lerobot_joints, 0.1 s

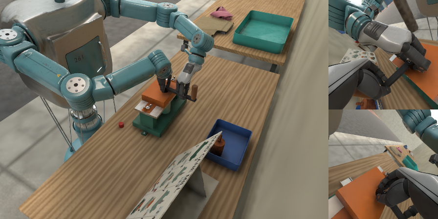R joints 82 7 -74 72 94 -69 -41, 480 85 170, 0 0 -100, -18 98 0, 17, tips 15 36 124, 25 65 125, 6 71 125. L joints 91 24 -85 61 116 -69 -64, 573 85 178, 3 -1 -100, 8 100 -1, 15, tips 13 -31 124, 18 -62 125, 2 -62 125. Torso joints 308. Base. Camera 861 -609 797, -35 63 -69, 87 49 1
{"right_j1.pos": 81.8, "right_j2.pos": 6.6, "right_j3.pos": -74.0, "right_j4.pos": 72.2, "right_j5.pos": 94.3, "right_j6.pos": -69.2, "right_j7.pos": -40.9, "right_grip.pos": 18, "right_thumb_x.pos": 15.4, "right_thumb_y.pos": 35.7, "right_thumb_z.pos": 123.8, "right_index_x.pos": 24.7, "right_index_y.pos": 64.7, "right_index_z.pos": 125.0, "right_middle_x.pos": 6.2, "right_middle_y.pos": 70.8, "right_middle_z.pos": 124.9, "left_j1.pos": 91.1, "left_j2.pos": 23.6, "left_j3.pos": -85.3, "left_j4.pos": 60.9, "left_j5.pos": 116.4, "left_j6.pos": -69.1, "left_j7.pos": -64.2, "left_grip.pos": 16, "left_thumb_x.pos": 13.0, "left_thumb_y.pos": -31.2, "left_thumb_z.pos": 123.8, "left_index_x.pos": 18.4, "left_index_y.pos": -61.5, "left_index_z.pos": 124.8, "left_middle_x.pos": 2.1, "left_middle_y.pos": -61.9, "left_middle_z.pos": 124.6, "t1.pos": 307.7, "forward.pos": 0.0, "left.pos": 0.0, "turn_left.pos": 0.0}

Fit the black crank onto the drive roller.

{"right_j1.pos": 81.9, "right_j2.pos": 6.4, "right_j3.pos": -74.0, "right_j4.pos": 71.9, "right_j5.pos": 94.3, "right_j6.pos": -69.2, "right_j7.pos": -41.1, "right_grip.pos": 20, "right_thumb_x.pos": 15.4, "right_thumb_y.pos": 34.7, "right_thumb_z.pos": 123.8, "right_index_x.pos": 24.6, "right_index_y.pos": 66.4, "right_index_z.pos": 125.0, "right_middle_x.pos": 6.2, "right_middle_y.pos": 72.3, "right_middle_z.pos": 124.8, "left_j1.pos": 91.2, "left_j2.pos": 23.6, "left_j3.pos": -85.3, "left_j4.pos": 60.9, "left_j5.pos": 116.4, "left_j6.pos": -69.1, "left_j7.pos": -64.1, "left_grip.pos": 18, "left_thumb_x.pos": 13.3, "left_thumb_y.pos": -31.5, "left_thumb_z.pos": 123.5, "left_index_x.pos": 18.6, "left_index_y.pos": -62.7, "left_index_z.pos": 124.5, "left_middle_x.pos": 2.1, "left_middle_y.pos": -64.9, "left_middle_z.pos": 124.5, "t1.pos": 307.7, "forward.pos": -0.1, "left.pos": 0.0, "turn_left.pos": 0.0}
